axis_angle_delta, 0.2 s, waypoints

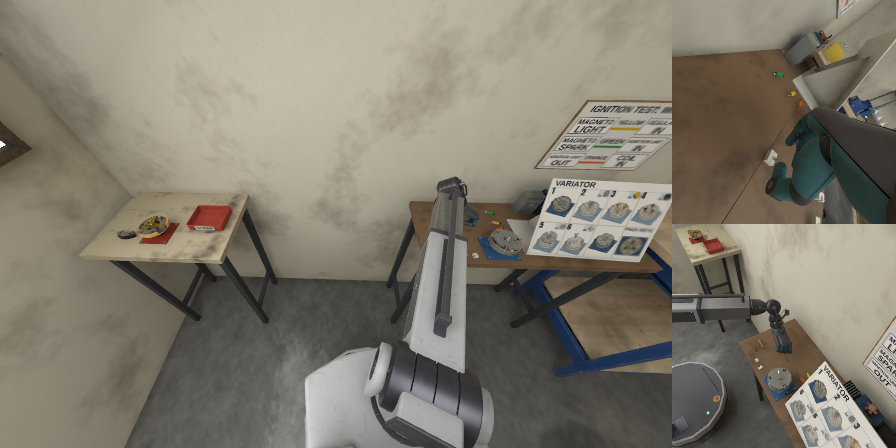R 572 -456 27, -21 1 -98, -7 -100 0, 12, tips 17 26 104, 17 70 105, 7 36 87, -9 31 79, -18 32 70. Base. Camera 31 159 760, 65 -9 -75, -14 -99 0

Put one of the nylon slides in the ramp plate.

position: 0.0 -0.1 -1.7; rotation: -0.12 -0.99 0.00 0.5; gripper: 1.2; thumb: 0.0 0.0 0.0; index: 0.0 0.0 0.0; middle: 0.0 0.0 0.0; ring: 0.0 0.0 0.0; little: 0.1 0.1 0.0
base: 0.0 0.0 0.0
